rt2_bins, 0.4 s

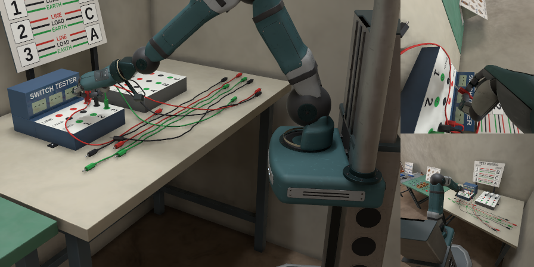R 694 -105 121, 50 -53 -68, 84 50 22, 1, tips 18 35 106, 19 56 108, 6 45 63. Base. Camera 203 1272 667, 10 -90 -43, -99 -11 -1

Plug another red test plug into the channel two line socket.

0 161 100 125 72 119 144 255 128 128 128 128 128 128 128 128 128 128 128 128
